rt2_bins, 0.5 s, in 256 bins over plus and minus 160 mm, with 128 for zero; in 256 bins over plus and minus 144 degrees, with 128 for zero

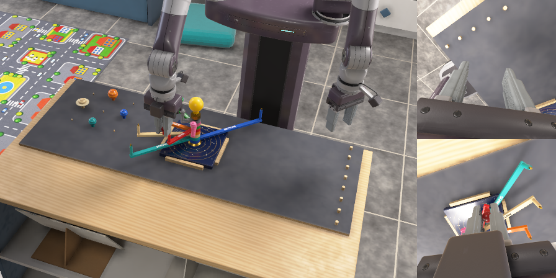R 562 -178 151, 0 0 -100, -10 -100 0, 15. L 381 290 179, 0 0 -100, 76 -66 0, 54. Base. Camera 1635 268 1156, -72 -21 -67, -32 95 5

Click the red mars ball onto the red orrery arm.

0 128 130 128 128 128 128 255 128 128 128 128 128 128 108 128 128 128
